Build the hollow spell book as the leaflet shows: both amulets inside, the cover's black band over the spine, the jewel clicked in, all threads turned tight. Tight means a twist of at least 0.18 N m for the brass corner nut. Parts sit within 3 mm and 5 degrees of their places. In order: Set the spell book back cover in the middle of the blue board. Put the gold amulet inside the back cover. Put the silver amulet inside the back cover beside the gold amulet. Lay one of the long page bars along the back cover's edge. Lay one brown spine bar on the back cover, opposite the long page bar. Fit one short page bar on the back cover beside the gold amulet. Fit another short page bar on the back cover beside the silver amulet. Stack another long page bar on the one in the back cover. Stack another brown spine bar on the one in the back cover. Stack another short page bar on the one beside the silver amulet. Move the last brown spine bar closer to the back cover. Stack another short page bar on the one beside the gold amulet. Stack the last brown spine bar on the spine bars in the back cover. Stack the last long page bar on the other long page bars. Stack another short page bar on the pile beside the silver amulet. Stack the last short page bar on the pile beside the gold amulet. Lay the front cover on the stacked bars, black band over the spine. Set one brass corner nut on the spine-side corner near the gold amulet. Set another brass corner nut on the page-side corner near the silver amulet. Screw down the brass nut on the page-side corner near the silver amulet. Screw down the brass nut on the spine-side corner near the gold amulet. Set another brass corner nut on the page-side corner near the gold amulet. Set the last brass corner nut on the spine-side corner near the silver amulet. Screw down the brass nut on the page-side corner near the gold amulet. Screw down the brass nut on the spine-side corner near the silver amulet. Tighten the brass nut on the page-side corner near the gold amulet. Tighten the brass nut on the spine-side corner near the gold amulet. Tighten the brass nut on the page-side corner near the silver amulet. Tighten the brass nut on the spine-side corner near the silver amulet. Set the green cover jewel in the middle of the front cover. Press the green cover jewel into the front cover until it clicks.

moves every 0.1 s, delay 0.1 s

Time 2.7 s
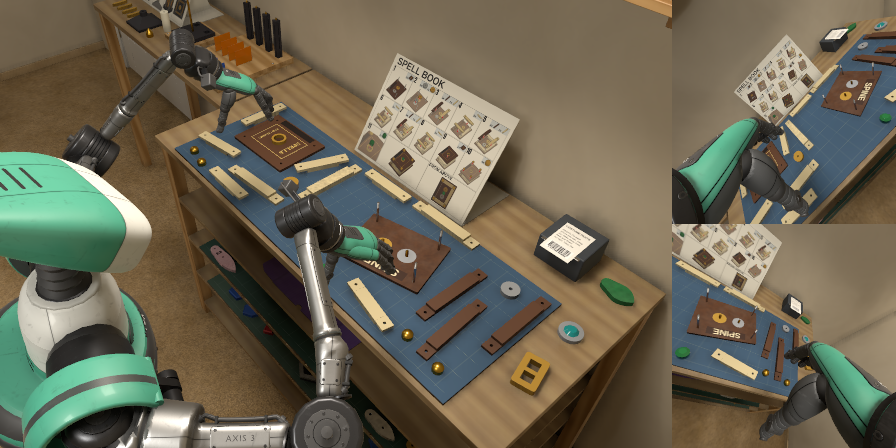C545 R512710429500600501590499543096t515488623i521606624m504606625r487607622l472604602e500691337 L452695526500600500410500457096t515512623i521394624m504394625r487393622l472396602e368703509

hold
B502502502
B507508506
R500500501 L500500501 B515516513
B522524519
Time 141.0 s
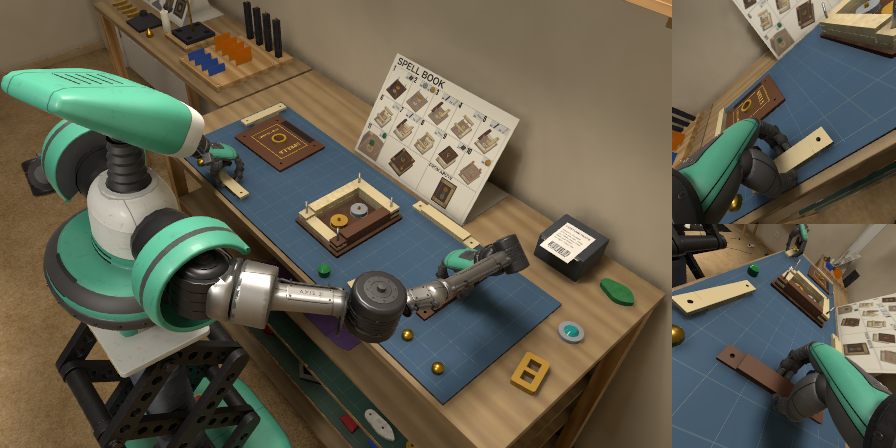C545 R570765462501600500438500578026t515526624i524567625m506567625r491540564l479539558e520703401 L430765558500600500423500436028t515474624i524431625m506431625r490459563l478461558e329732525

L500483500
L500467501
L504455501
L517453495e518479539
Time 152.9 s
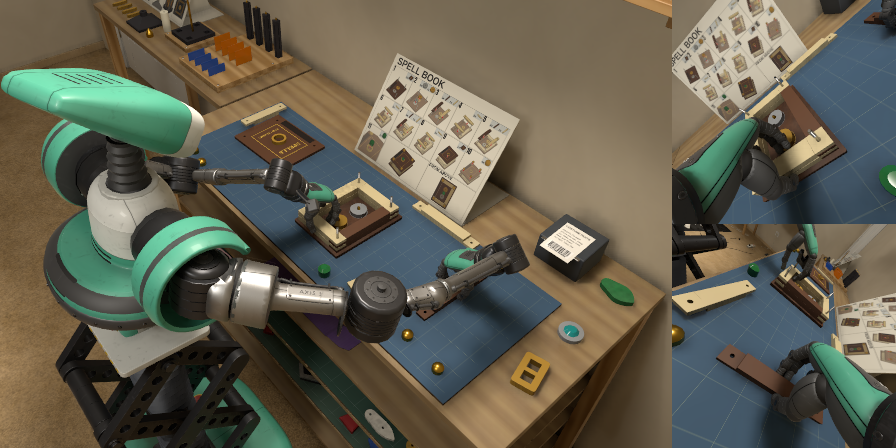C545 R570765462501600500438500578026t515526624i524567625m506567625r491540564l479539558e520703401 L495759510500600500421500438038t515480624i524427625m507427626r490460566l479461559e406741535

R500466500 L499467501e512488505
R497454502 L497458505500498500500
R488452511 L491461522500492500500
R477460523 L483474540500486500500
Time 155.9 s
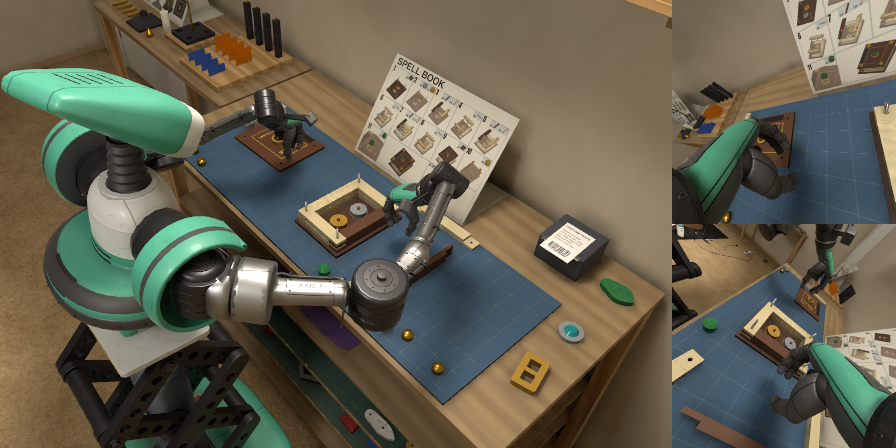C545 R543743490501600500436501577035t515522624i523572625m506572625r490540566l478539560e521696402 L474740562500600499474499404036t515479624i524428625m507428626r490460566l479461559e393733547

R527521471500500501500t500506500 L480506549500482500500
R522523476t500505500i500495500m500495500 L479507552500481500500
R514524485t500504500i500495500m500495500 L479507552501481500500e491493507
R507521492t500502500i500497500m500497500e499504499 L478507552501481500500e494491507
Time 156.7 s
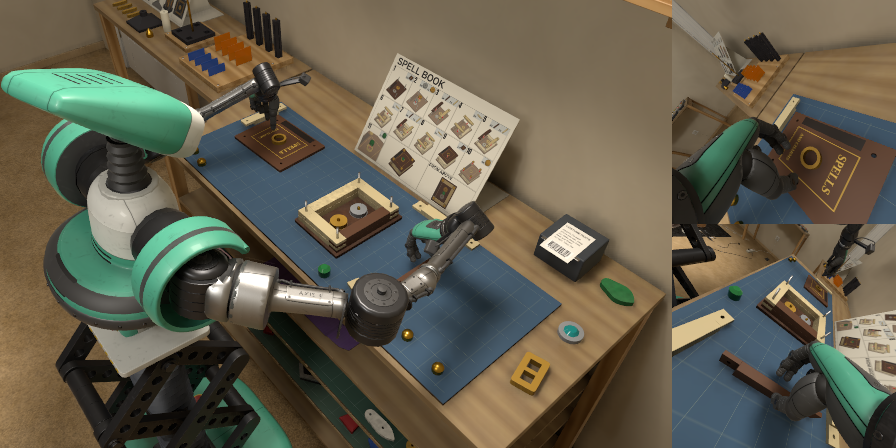C545 R554758478500600500436500577029t515525624i523569626m506569625r490540566l478539560e520701398 L457746606501600499527499404036t515479624i524428625m507428626r490460566l479461559e388728552

R500500500 L480507552501481500500
L480507551501481500500
L480507549501482500500
L484511540501486500500
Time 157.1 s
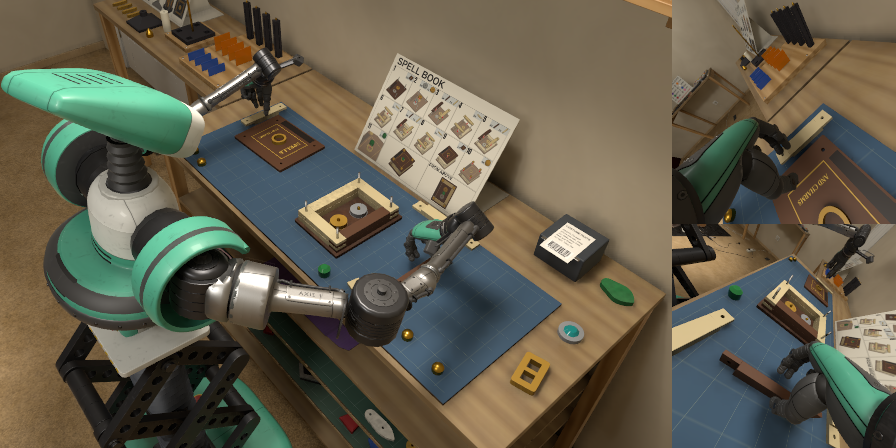C545 R554758478500600500436500577036t515521624i523572626m506572626r490540566l478539560e520701398 L449749625501600498550498413036t515479624i524428625m507428626r490460566l479461559e394721554

L489517527501490500500
L494519515502494500500
L498515507
L501508502
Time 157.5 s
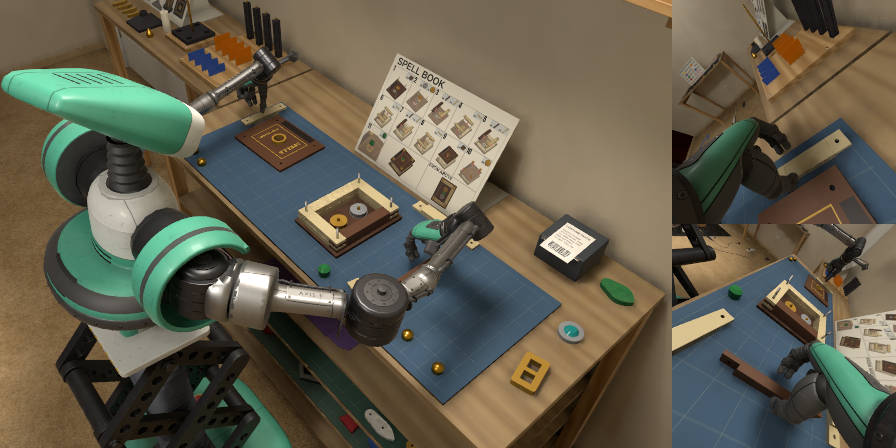C545 R554758478500600500436500577036t515521624i523572626m506572626r490540566l478539560e520701398 L443757638501600499564498423036t515479624i524428625m507428626r490460566l479461559e402714554

hold
L500500499
hold
L500500500
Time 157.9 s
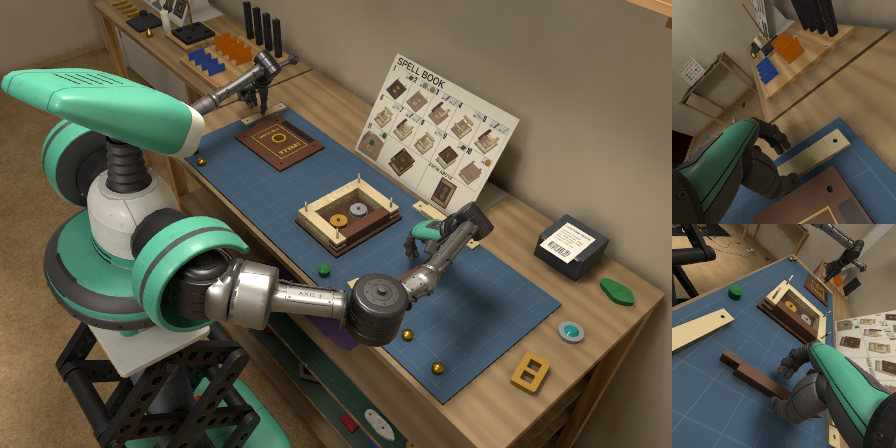C545 R554758478500600500436500577036t515521624i523572626m506572626r490540566l478539560e520701398 L444758638501600500564499423036t515479624i524428625m507428626r490460566l479461559e403715554

hold
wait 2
R498502503501501500500t500497500i500503500m500503500
R497505506t500492500i500508500m500508500
R497506505m500508500
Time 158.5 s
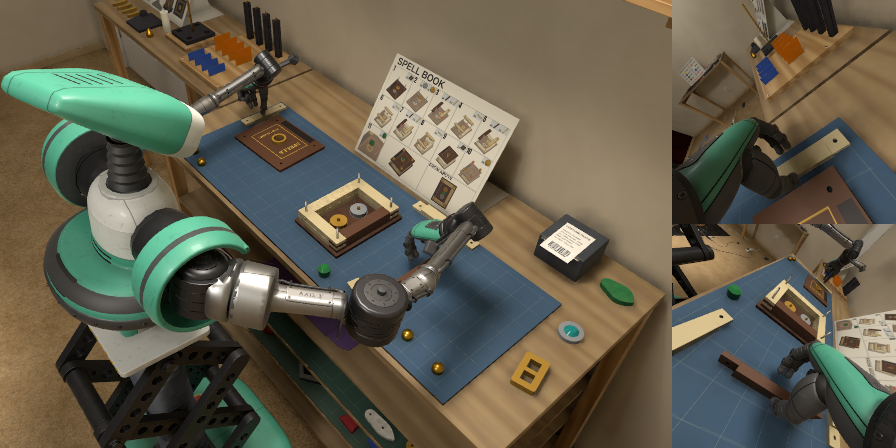C545 R554759479500600501437500577037t515521624i523572626m506573626r490540566l478539560e520701398 L444758639501600500564499423036t515479624i524428625m507428626r490460566l479461559e403715554

R497506503i500505500
R498505502
R498503502
R498501503
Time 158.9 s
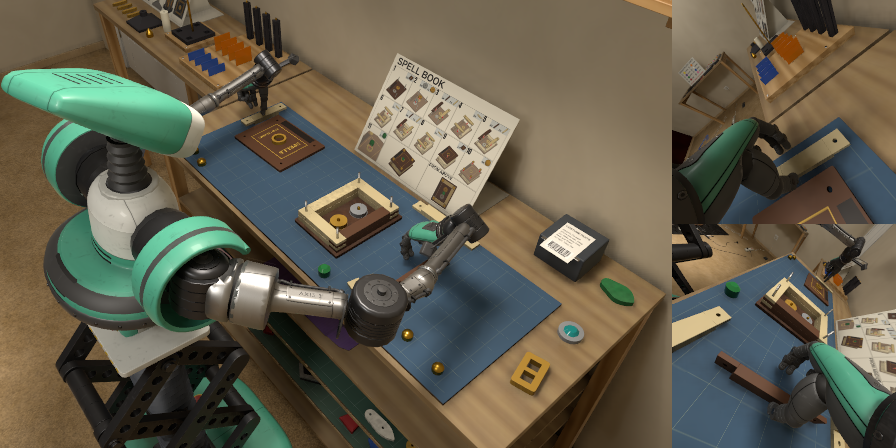C545 R553761481500600501437500578052t515514624i523580626m506580626r490540566l478539560e520703399 L444758639501600500564499423036t515479624i524428625m507428626r490460566l479461559e403715554

R497500503
R497499503
R497498503
R497497504
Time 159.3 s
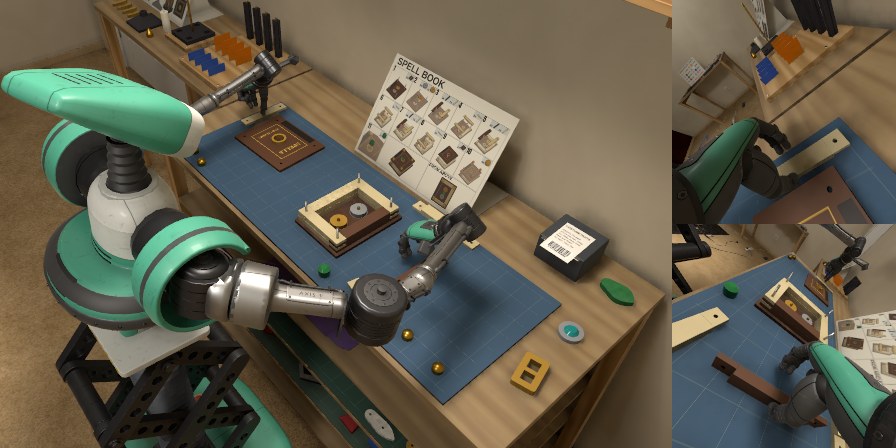C545 R552762482500600501437500578052t515513624i523580626m506581626r490540566l478539560e520703399 L444758639501600500564499423036t515479624i524428625m507428626r490460566l479461559e403715554

R497497504
R497497504
R497497504
R497497504
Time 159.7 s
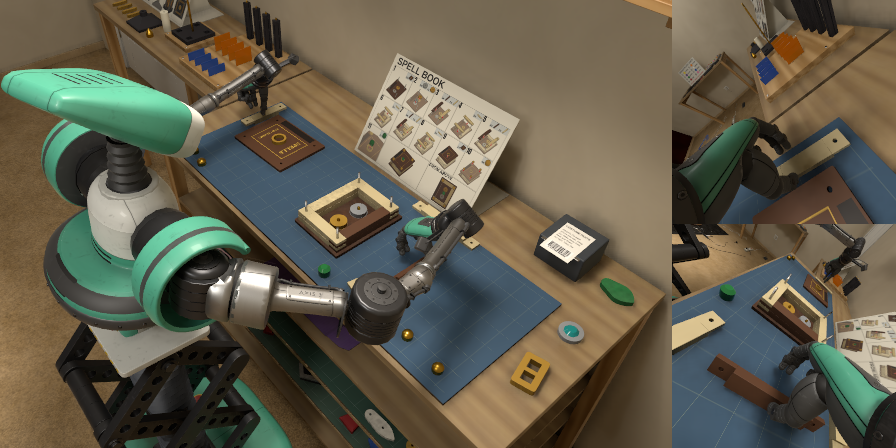C545 R550760484500600501437500578052t515513624i523580626m506581626r490540566l478539560e520703400 L444758639501600500564499423036t515479624i524428625m507428626r490460566l479461559e403715554

R497498503
R499497499
R502496496t500504500i500497500m500497500
R505495494t500507500i500495500m500495500
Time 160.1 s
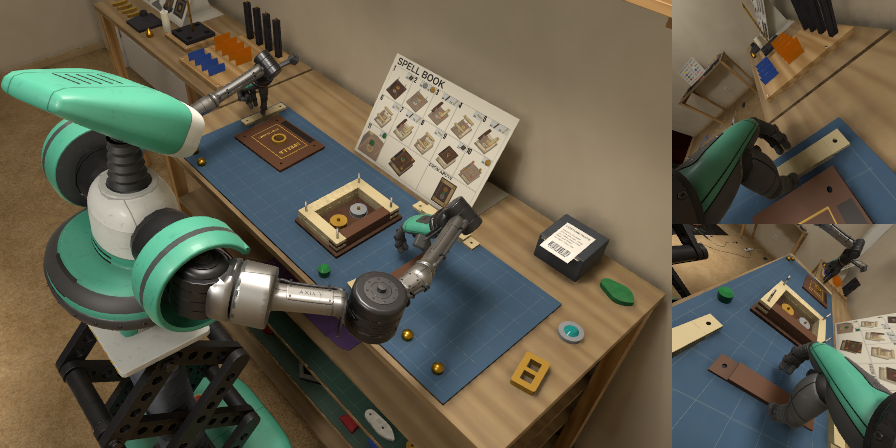C545 R550759484500600501437500578052t515514624i523580626m506580626r490540566l478539560e520703400 L444758639501600500564499423036t515479624i524428625m507428626r490460566l479461559e403715554

R505496494t500506500i500495500m500495500
R503497496t500504500i500495500m500494500
Rt500503500i500498500m500498500r500500499l500500499
Rt500501500i500498500m500498500r500500499
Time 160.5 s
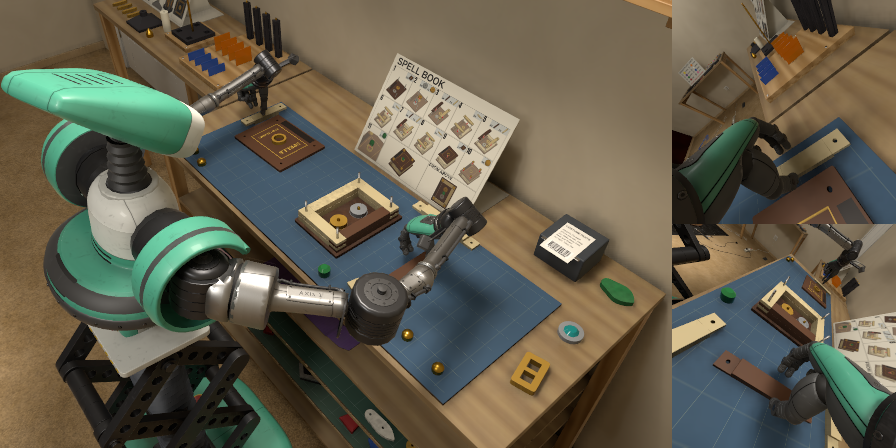C545 R551758482500600501437499578039t515520624i523574626m506574626r490540566l478539560e520702399 L444758638501600500564499423036t515479624i524428625m507428626r490460566l479461559e403715554

Rt500502500i500498500m500498500
Rt500503499i500497499m500497499r500500498l501500498
Rt499500500i501500500m500499500r500500501l501500501
Rt500499500i500501500m500501500r500500501
Rl500500501
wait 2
R499503500500501499500
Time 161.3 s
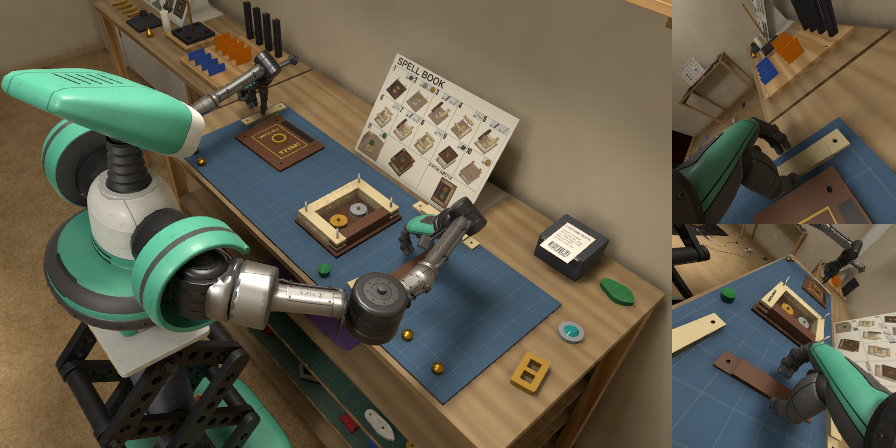C545 R551758482500600501437500578036t515521624i523572625m506572625r490540566l479539560e520702399 L444758639501600500564499423036t515479624i524428625m507428626r490460566l479461559e403715554

R499508500
R499512500
R500514500t500502500i500497500m500497500
R500512500t500508500i500492500m500495500
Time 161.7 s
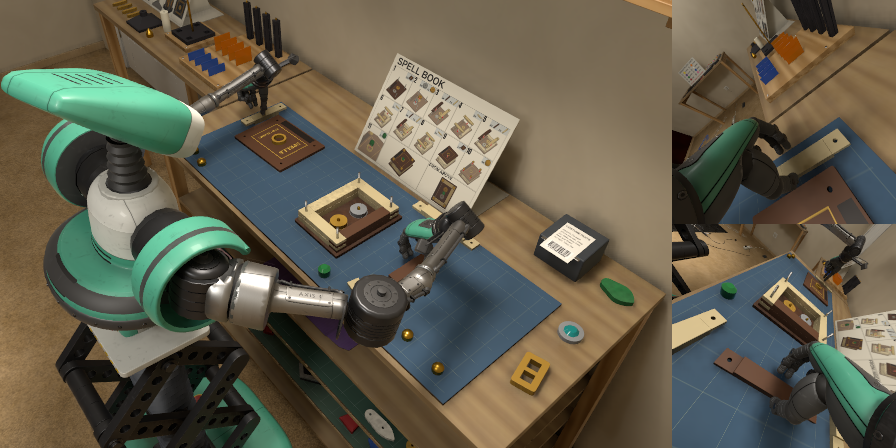C545 R551762483501600501438500578036t515521624i523572625m506573625r490540566l479539559e520703399 L444758638501600500564499423036t515479624i524428625m507428626r490460566l479461559e403715554

R500508500t500510500i500495500m500495500
R500503500500500500500t500504500i500495500m500495500
Rt500500499i500498500m500499500
Rt500503499i500497499m500498499r500500499l500500499
Rm500499499r500500497l500500498
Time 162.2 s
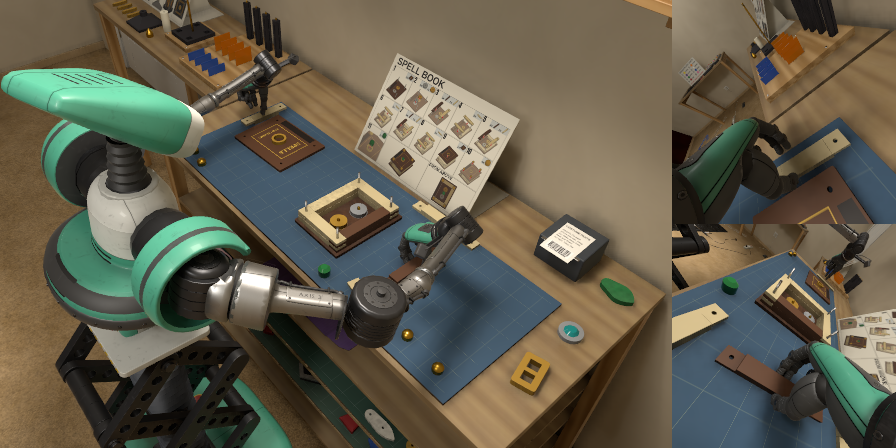C545 R551765483501600501438500578027t515526625i524567626m506568626r490540566l479539559e519705400 L444758639501600500564499423036t515479624i524428625m507428626r490460566l479461559e403715554

Rl500500498
Rl501501498
Rr500501498
hold
hold
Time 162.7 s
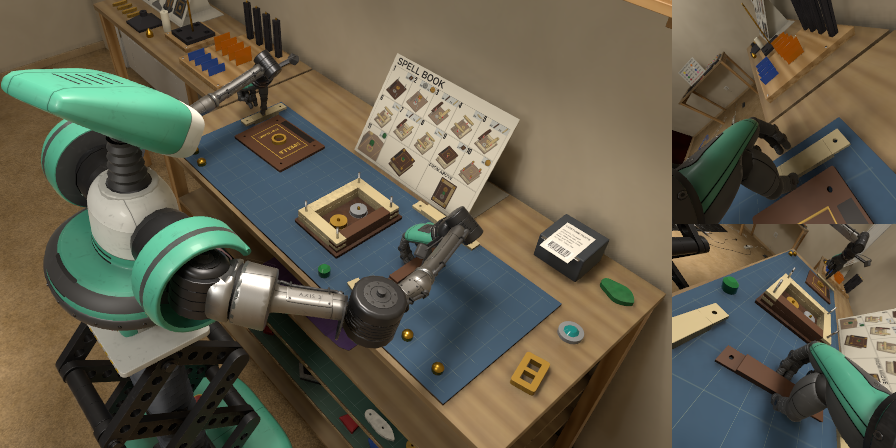C545 R551765483501600501438500578026t515526624i524566625m506567625r490541562l479540557e519705400 L444758639501600500564499423036t515479624i524428625m507428626r490460566l479461559e403715554

R500493500e501494499
R500483500
R500467500
R498455501
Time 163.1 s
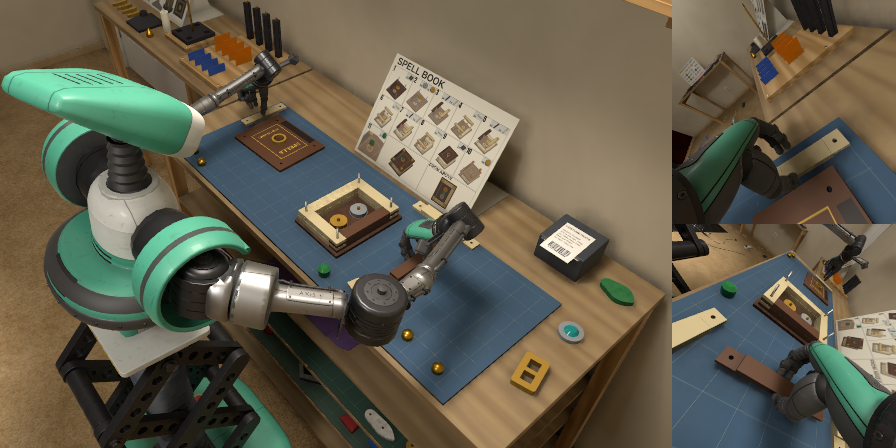C545 R551760483501600501438500578026t515527624i524566625m506567625r490541562l479540556e520703399 L444758639501600500564499423036t515479624i524428625m507428626r490460566l479461559e403715554

R489452510
R478459521e502484506
R468475532e502489513
R461490540e501495519
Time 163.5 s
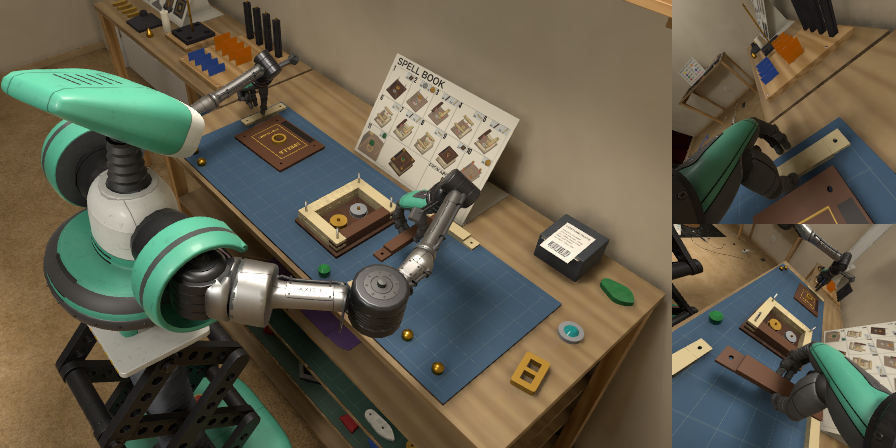C545 R545742489501600501438500578025t515527624i524566625m506567625r490541562l479540556e520696399 L444758638501600500564499423036t515479624i524428625m507428626r490460566l479461559e403715554

R458499542500501500500e500499522
R459500541e499500524
R465502534t501503500m500499500l500500499e499500523
R473504526
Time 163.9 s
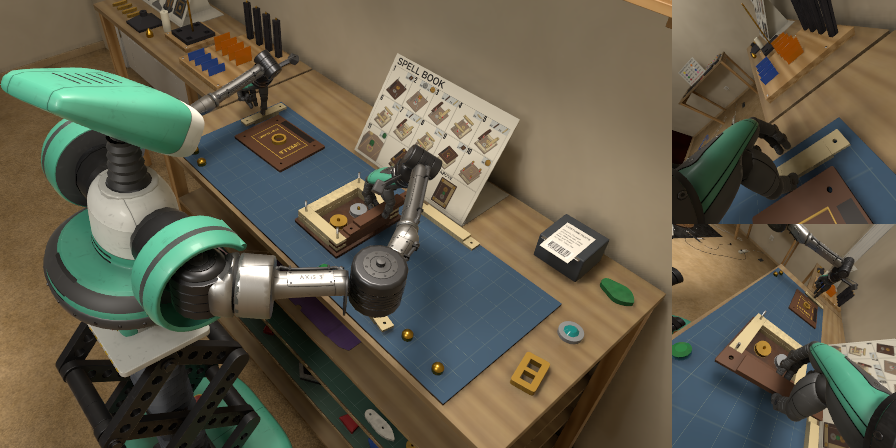C545 R530741504501600500438501579025t515527624i524566625m506567625r490541562l479540556e521695408 L444758639501600500564499423036t515479624i524428625m507428626r490460566l479461559e403715554

R484507515
R493509506
R498506501
R500502499
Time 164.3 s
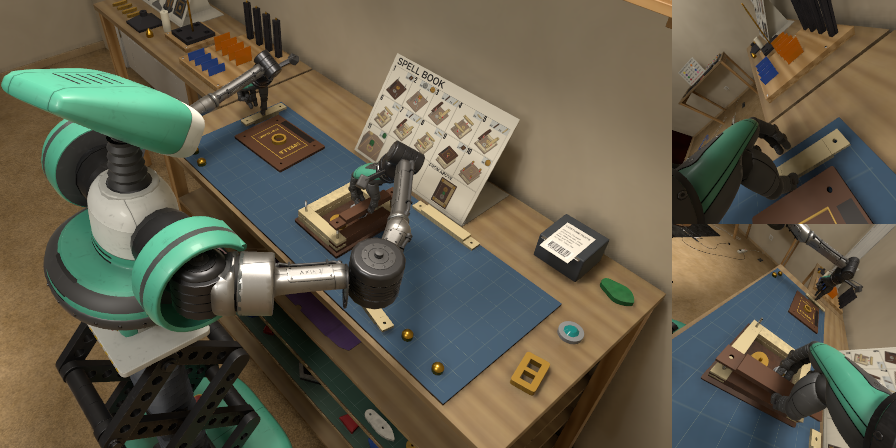C545 R522744512501600501438500579025t515527625i524566625m506567625r490541562l479540556e520696413 L444758639501600500564499423036t515479624i524428625m507428626r490460566l479461559e403715554

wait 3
R500500500
hold
hold
R500500500
R500501500i500498500m500498500
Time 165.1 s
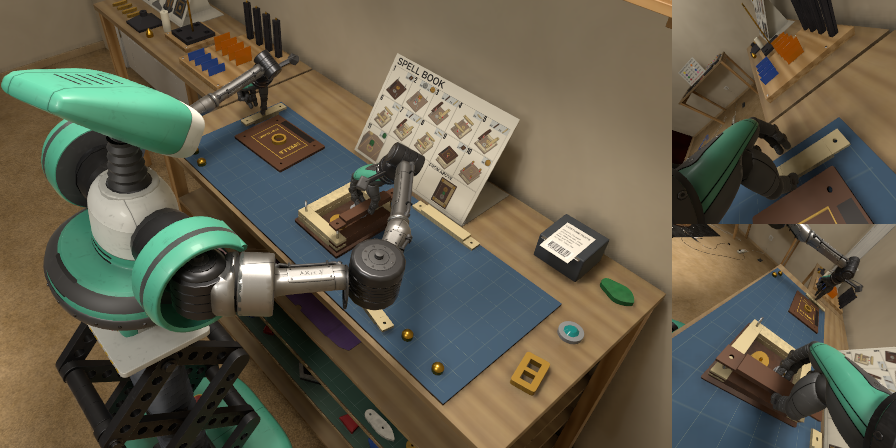C545 R522744512501600501438500579025t515527625i524566625m506567625r490541562l479540556e520696413 L444758639501600500564499423036t515479624i524428625m507428626r490460566l479461559e403715554

R500503500
R500504500500500499500m500499500r500500501l500500501
R499503500
R499501500
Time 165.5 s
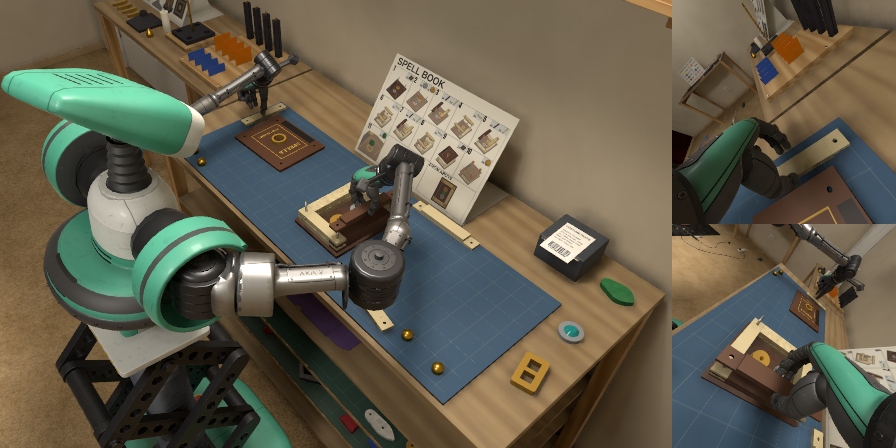C545 R522746512502600501438501579025t515527625i524566625m506567626r490541562l479540556e520697413 L444758639501600500564499423036t515479624i524428625m507428626r490460566l479461559e403715554

R500501500t500502500
R500501499
Rl500499501
R501500499
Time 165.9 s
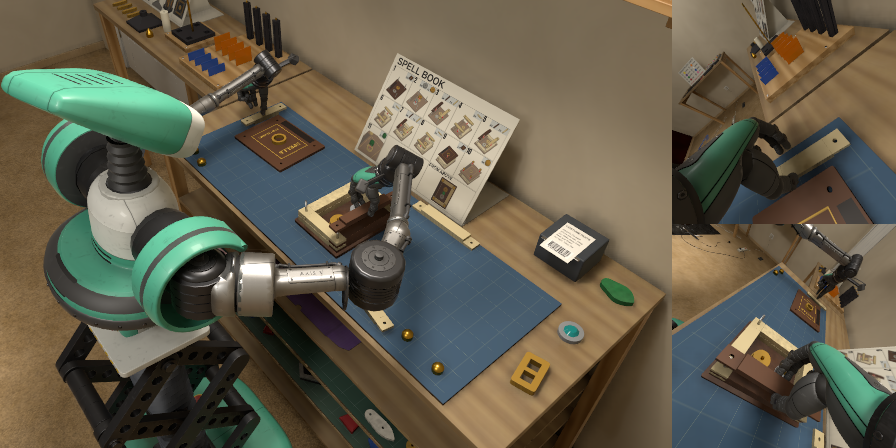C545 R522746512502600501438501579025t515527625i524566625m506567626r490541563l479540557e520697413 L444758639501600500564499423036t515479624i524428625m507428626r490460566l479461559e403715554

Rr500500501
R501501500
R500501501t500502499
hold
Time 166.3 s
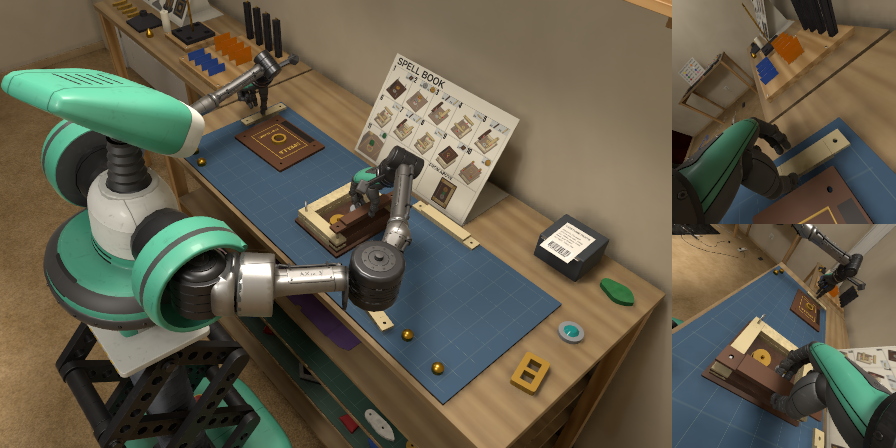C545 R522747512502600501438501579025t515527625i524566625m506567626r490541563l478539558e520697413 L444758639501600500564499423036t515479624i524428625m507428626r490460566l479461559e403715554

R499501500
R499502500
R500502499
hold
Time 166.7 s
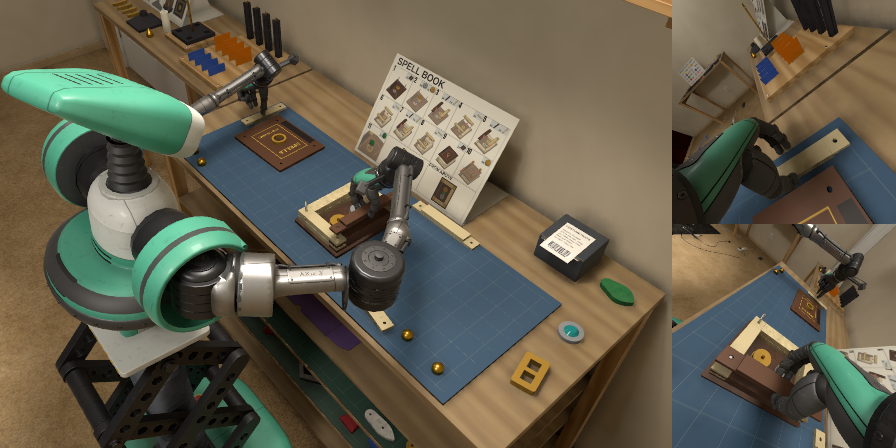C545 R522748512502600501438501579025t515526624i524566625m506567626r490541564l478539558e520698413 L444758639501600500564499423036t515479624i524428625m507428626r490460566l479461559e403715554

hold
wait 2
R500503500
R500506500
R499508499501500499500
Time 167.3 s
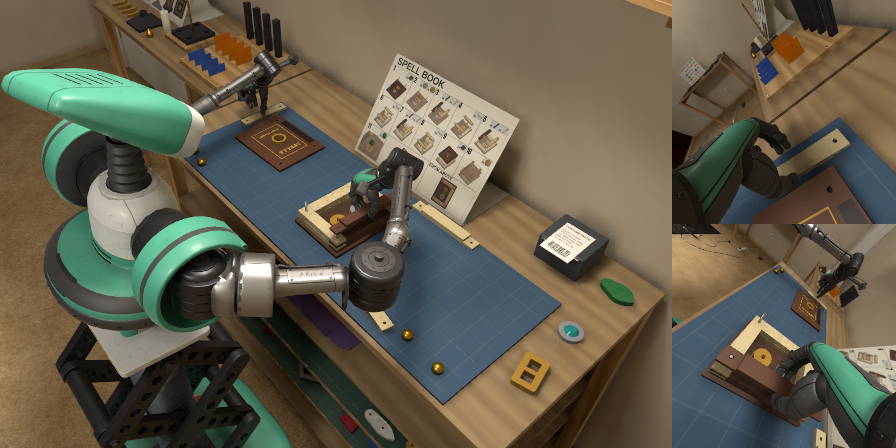C545 R522748512502600501438501579025t515526624i524566625m506567626r490541564l478539558e520698413 L444758639501600500564499423036t515479624i524428625m507428626r490460566l479461559e403715554

R499508499
R500508499501501499500
R500508499t500501500i500499500
R500507499
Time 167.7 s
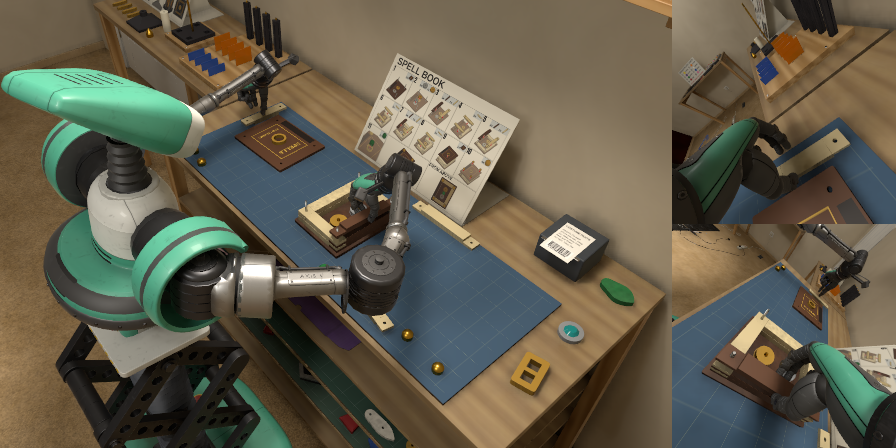C545 R522751512503600502438501579025t515526624i524566625m506567626r490541564l478539558e520700412 L444758639501600500564499423036t515479624i524428625m507428626r490460566l479461559e403715554

R500506499500500499500t500499500i500501500m500501500
R500504499t500498500i500501500
Rt500497500i500502500m500502500
Rt500497500i500503500m500503500
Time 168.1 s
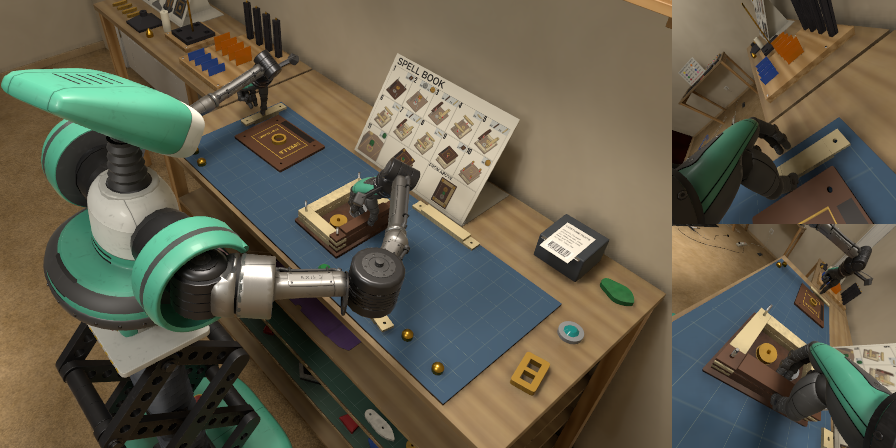C545 R522754512504600502439501579027t515526624i524567626m506568626r490541564l478539558e520701412 L444758639501600500564499423036t515479624i524428625m507428626r490460566l479461559e403715554

Rt500495500i500506500m500506500
Rr500500501l500500501
Rm500503500r500500502
Rl501500502
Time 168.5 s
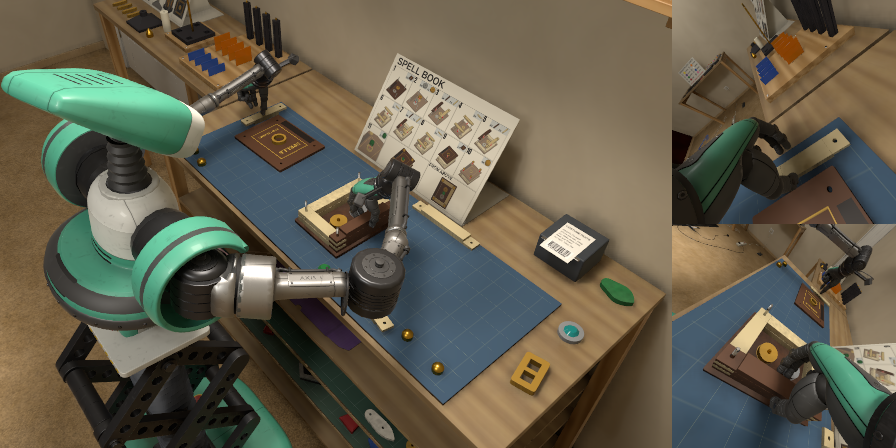C545 R522754512504600502439501579037t515521624i524573626m507573626r490541564l478539558e520701412 L444758639501600500564499423036t515479624i524428625m507428626r490460566l479461559e403715554

hold
hold
R500493500
R501484500t500501500i499498500m500499500
R502471500500502500500m500498500e502485498
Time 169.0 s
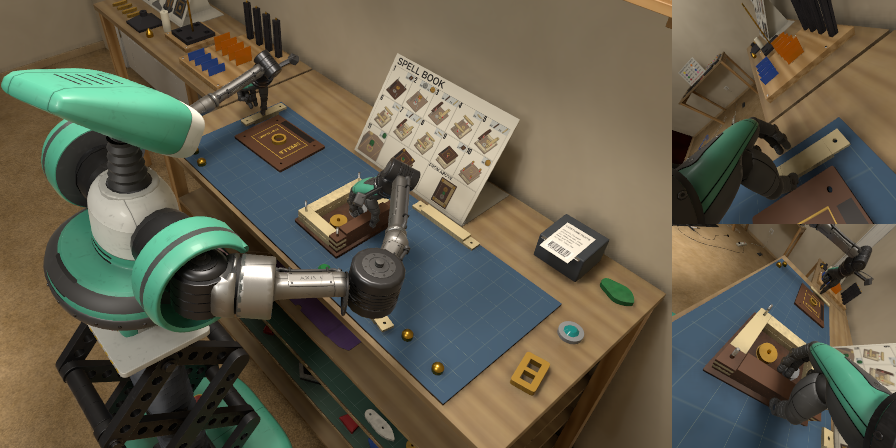C545 R522753512504600502439501579039t515520624i524574626m507574626r490541566l479539560e520700412 L444758639501600500564499423036t515479624i524428625m507428626r490460566l479461559e403715554

R506463500500506501500i500499500e502481497
R518469502500516501500
R530483504500525501500
R536495505500530501500
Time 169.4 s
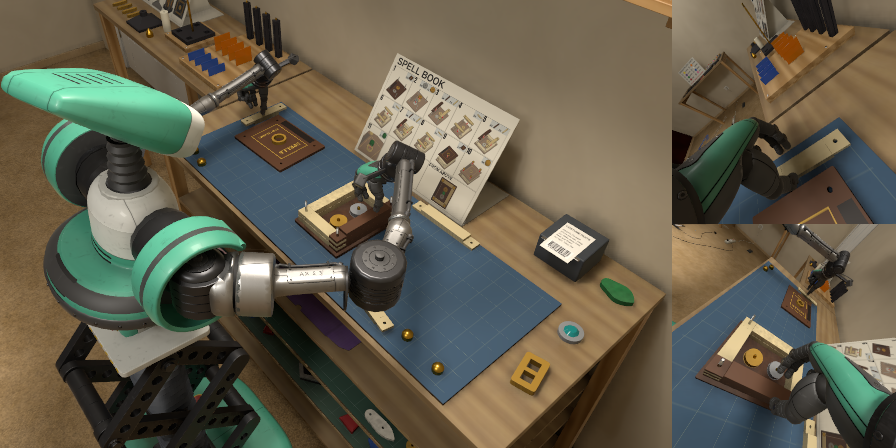C545 R526740512504600502449500586037t515521624i524572626m507572626r490541566l479539560e520694411 L444758639501600500564499423036t515479624i524428625m507428626r490460566l479461559e403715554

R537498505501531501500
R536499505501531500500
R536500505500531500500e500490502
R535499505500531500500e500489507
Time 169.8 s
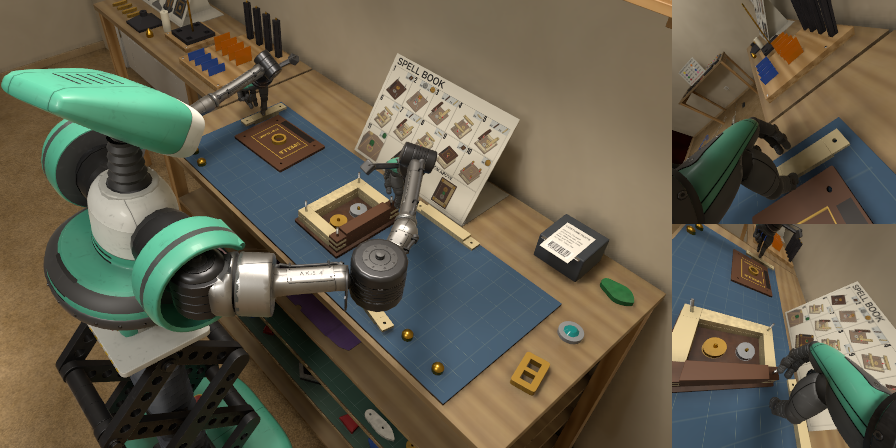C545 R541739514503600501491499600037t515521624i524572626m507572626r490541566l479539560e521692409 L444758639501600500564499423036t515479624i524428625m507428626r490460566l479461559e403715554

R536500505500531500500e499491509
R536500506500531500500e498492514
R536500506500531500500e497493518
R536500505500531500500e496494521
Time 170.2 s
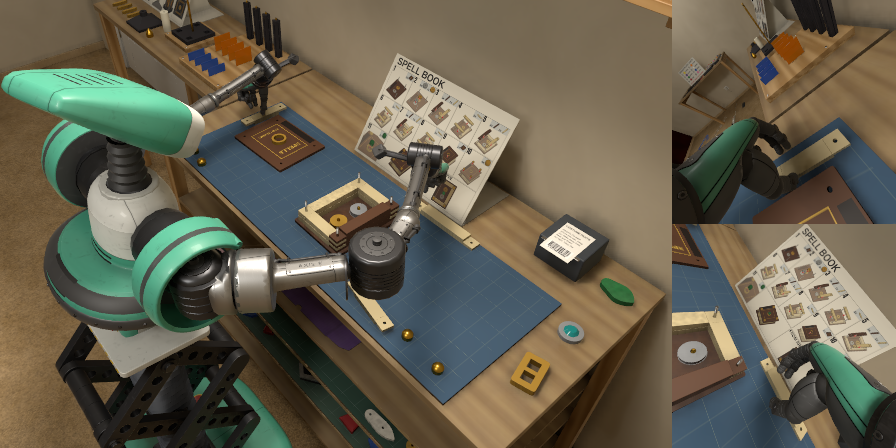C545 R555739516501600500531500595037t515521624i524572626m507572626r490541566l479539560e520688413 L444758639501600500564499423036t515479624i524428625m507428626r490460566l479461559e403715554

R534504505499529500500
R528518504499524499500
R520534503499518499500
R511539501500510499500
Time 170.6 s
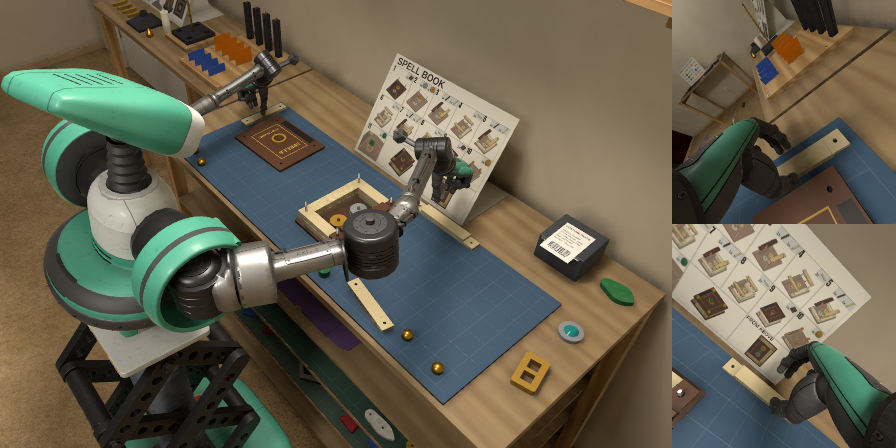C545 R571742518500600499571501571037t515521624i524572626m507572626r490541566l479539560e518687423 L444758639501600500564499423036t515479624i524428625m507428626r490460566l479461559e403715554

R503535500
R500525500
R499515500
R499506500500500500500
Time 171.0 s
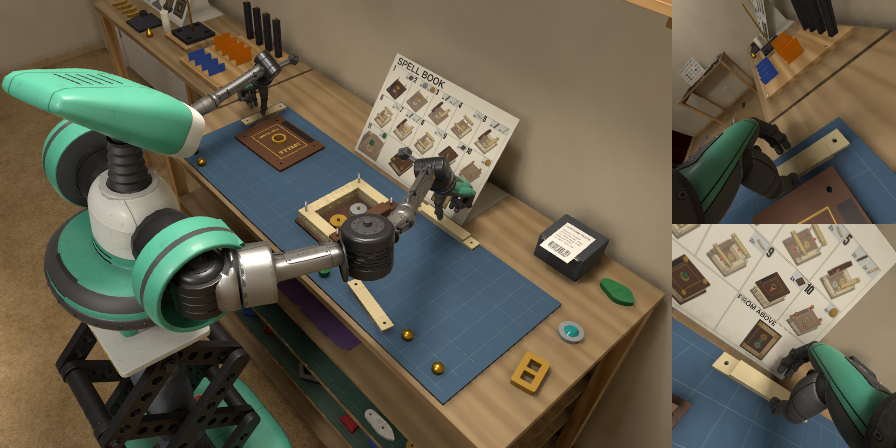C545 R574755518500600499577500564037t515521624i524572626m507572626r490541566l479539560e517694427 L444758639501600500564499423036t515479624i524428625m507428626r490460566l479461559e403715554

hold
R500500500
hold
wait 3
R500503500
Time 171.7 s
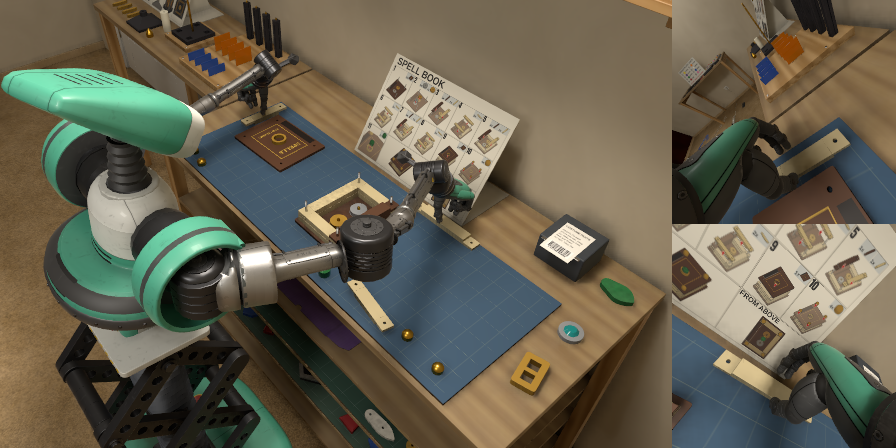C545 R574758518500600499577500564037t515521624i524572626m507572626r490541566l479539560e517695428 L444758639501600500564499423036t515479624i524428625m507428626r490460566l479461559e403715554

R500508500501500500500
R500512500e499502501
R500513500t500503500i500496500m500496500
R500511500t500508500i500494500m500494500
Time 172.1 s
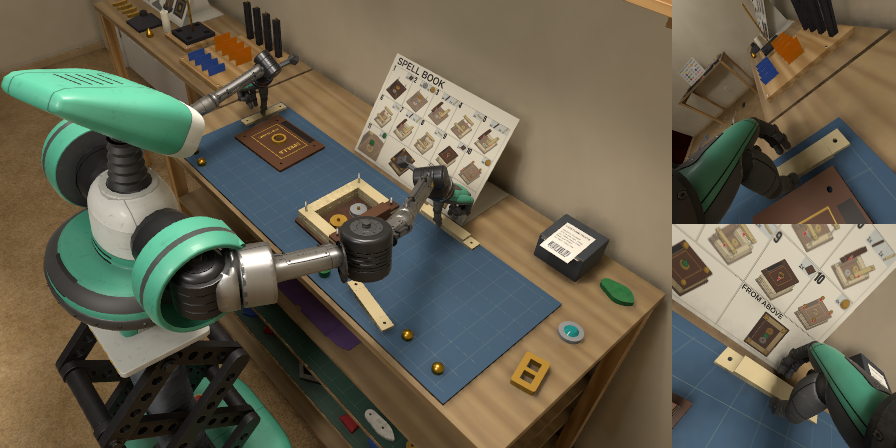C545 R574762518500600500577500564037t515521624i524572626m507572626r490541566l479539560e517696428 L444758639501600500564499423036t515479624i524428625m507428626r490460566l479461559e403715554

R499508500t500510500i500494500m500494500
Rt500505500i500493500m500494500
Rt500502499i499497499m500498499
Rt501502499r500500498l500500498
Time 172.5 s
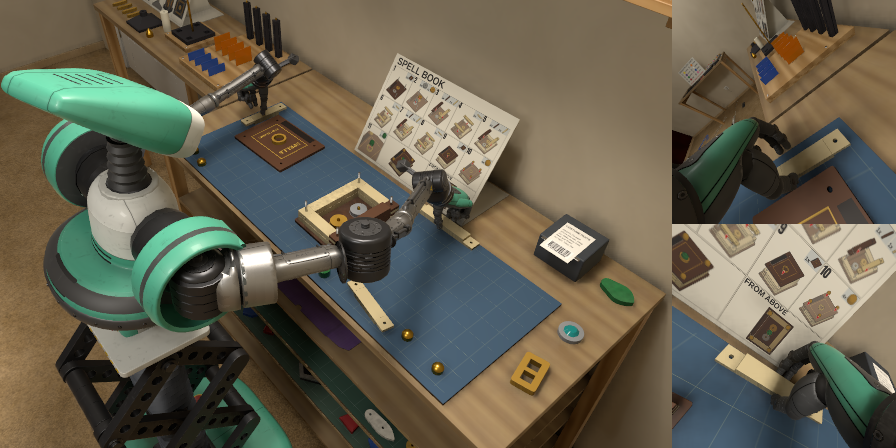C545 R574764519500600500577500564026t515525625i524566626m507567626r490541566l479539560e516697429 L444758639501600500564499423036t515479624i524428625m507428626r490460566l479461559e403715554

Rt501504499r500500497
Rl500500497
Ri500499500
hold
